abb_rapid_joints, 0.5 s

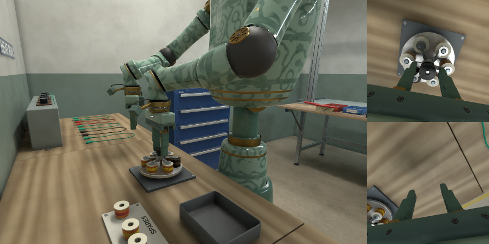R joints 45 27 -73 84 79 -95 89, 418 -139 111, 1 0 -100, -10 -100 -1, 50. L joints 37 24 -75 92 71 -99 -68, 347 95 85, 0 0 -100, 30 -95 0, 44. Torso joints 511. Base. Camera 437 715 320, -25 -94 -23, -97 25 1
T_ROB_R: MoveAbsJ [45.4,26.7,-73.3,84.4,78.7,-95.3,89.4], vmax, fine, tool0;
T_ROB_R: g_MoveTo 50.0;
T_ROB_L: MoveAbsJ [37.1,23.7,-74.5,91.7,71.2,-99.0,-67.6], vmax, fine, tool0;
T_ROB_L: g_MoveTo 44.0;
Set_torso [510.6];
Set_base [0.0,0.0,0.0];

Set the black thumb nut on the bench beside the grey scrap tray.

T_ROB_R: MoveAbsJ [45.4,26.7,-73.3,84.6,78.8,-95.4,89.5], vmax, fine, tool0;
T_ROB_L: MoveAbsJ [34.6,23.1,-70.7,91.9,70.5,-101.2,-48.7], vmax, fine, tool0;
T_ROB_L: g_MoveTo 0.0;
